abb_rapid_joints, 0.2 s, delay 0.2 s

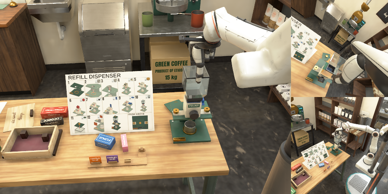R joints -14 1 96 -26 56 4, 634 137 352, -1 1 -100, 100 0 -1, 57, tips 21 14 177, 21 121 178, 9 63 89, -14 60 80, -31 59 73. Torso joints 531. Base. Camera -292 376 940, 80 -2 -61, -5 -100 -3
MoveAbsJ [-14.2,0.8,95.9,-25.7,56.2,4.3], vmax, fine, tool0;
g_MoveTo 56.6;
Set_thumb [21.3,14.3,176.6];
Set_index [21.1,121.1,178.0];
Set_middle [8.9,63.3,89.4];
Set_ring [-14.5,60.0,79.9];
Set_little [-31.1,59.2,72.8];
Set_torso [531.2];
Set_base [0.0,0.0,0.0];

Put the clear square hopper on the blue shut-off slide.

MoveAbsJ [-14.3,0.9,97.0,-25.5,54.8,5.0], vmax, fine, tool0;
g_MoveTo 41.6;
Set_thumb [22.6,40.8,173.5];
Set_index [23.1,94.0,175.9];
Set_middle [8.9,63.4,89.4];
Set_ring [-14.8,60.4,79.6];
Set_little [-30.6,59.2,72.8];
Set_base [0.0,0.1,0.0];
